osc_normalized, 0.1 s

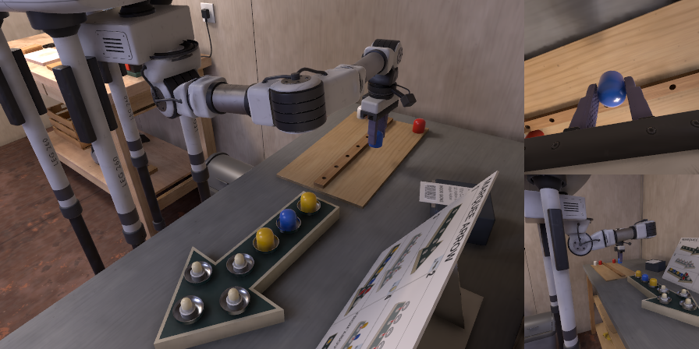R 663 269 88, 0 0 -100, -29 -96 0, 35. Base. Camera 831 -654 597, -42 72 -56, 89 46 -7

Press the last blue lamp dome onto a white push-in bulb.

[-0.029, -0.101, 0.043, 0.000, 0.000, 0.000, 0.99, 0.000, 0.000, 0.000]
